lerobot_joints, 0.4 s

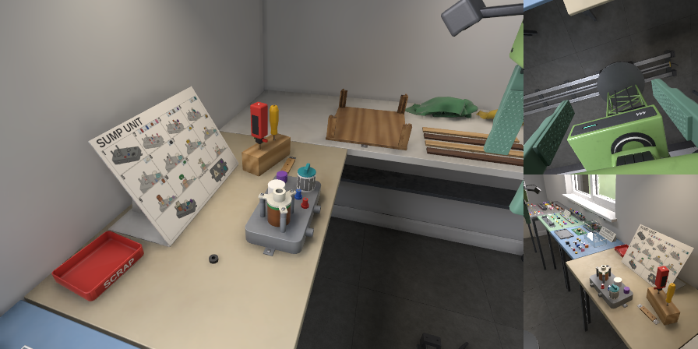R joints 3 0 147 0 34 0, 397 -15 392, 0 0 -100, -5 -100 0, 104. Torso joints 761. Camera 539 299 546, 29 -80 -53, -94 -33 -2
{"j1.pos": 2.6, "j2.pos": -0.3, "j3.pos": 146.6, "j4.pos": 0.0, "j5.pos": 33.6, "j6.pos": 0.3, "grip.pos": 100, "t1.pos": 761.1}

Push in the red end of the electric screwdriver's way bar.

{"j1.pos": 2.7, "j2.pos": -0.2, "j3.pos": 146.7, "j4.pos": 0.0, "j5.pos": 33.5, "j6.pos": 0.2, "grip.pos": 100, "t1.pos": 761.2}
